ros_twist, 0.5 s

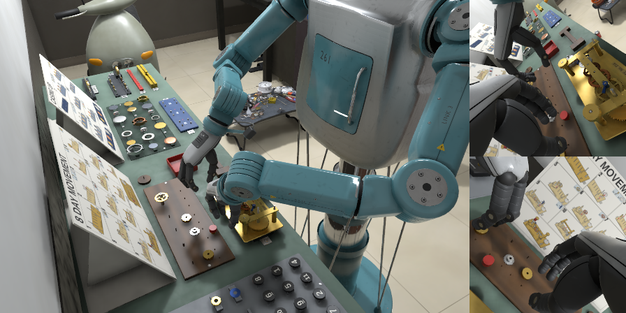R 466 -60 111, 0 0 -100, 99 10 0, 29, tips 15 25 124, 24 69 125, 6 69 125. L 466 83 110, 0 0 -100, -17 98 0, 30, tips 15 -24 124, 24 -70 125, 6 -69 125. Base. Camera 692 640 717, -34 -73 -59, -89 45 -4

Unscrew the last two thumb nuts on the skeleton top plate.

right_twist: {linear: {x: -0.061, y: -0.010, z: -0.001}, angular: {x: 0.00, y: 0.01, z: -0.69}}
right_gripper: {position: 0.029}
right_thumb: {thumb_x: 0.000, thumb_y: 0.000, thumb_z: 0.000}
right_index: {index_x: 0.000, index_y: 0.000, index_z: 0.000}
right_middle: {middle_x: 0.000, middle_y: 0.000, middle_z: 0.000}
left_twist: {linear: {x: -0.062, y: -0.009, z: 0.000}, angular: {x: 0.00, y: 0.00, z: -0.69}}
left_gripper: {position: 0.030}
left_thumb: {thumb_x: 0.000, thumb_y: 0.000, thumb_z: 0.000}
left_index: {index_x: 0.000, index_y: 0.000, index_z: 0.000}
left_middle: {middle_x: 0.000, middle_y: 0.000, middle_z: 0.000}
cmd_vel: {linear: {x: 0.000, y: 0.000}, angular: {z: 0.000}}
